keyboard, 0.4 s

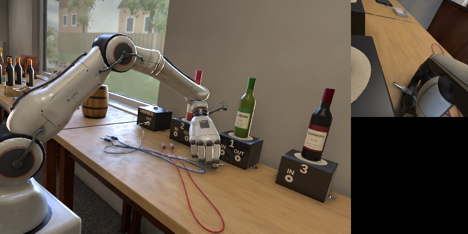R 187 350 809, 21 98 1, 5 0 -100, 4, tips 25 48 155, 25 85 157, 9 62 105, -14 57 94, -30 56 85. Base. Camera 348, 3 21 98, 99 -13 0

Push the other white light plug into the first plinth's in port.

> x4 thumb 0 5 0 index 1 -4 0
